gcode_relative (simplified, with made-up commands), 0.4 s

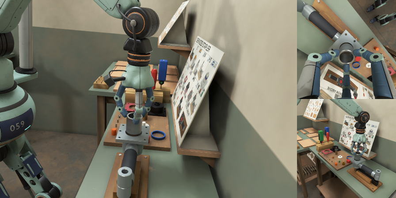R 539 -23 183, -1 0 -100, -50 87 0, 40, tips 0 -28 146, 24 14 146, -24 14 146. Base. Camera 747 -571 466, -28 89 -37, 94 33 8

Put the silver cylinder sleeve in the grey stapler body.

G91 G1 X0.2 Y-0.4 Z-5.6 A0.0 B0.0 C0.0 S25.6
M100 (index) -1.3 1.1 -0.1
M100 (middle) 0.2 -0.9 0.2
